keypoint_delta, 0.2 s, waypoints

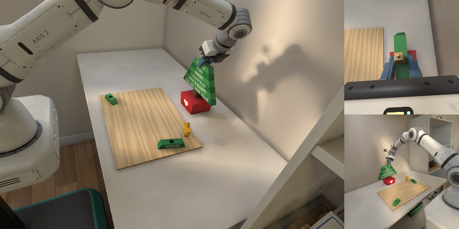R 160 311 753, -25 82 52, 91 0 42, 25. Base. Camera 529, 6 61 79, 100 -9 0

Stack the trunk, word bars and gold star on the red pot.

R499500500486501493515501506 B500500500
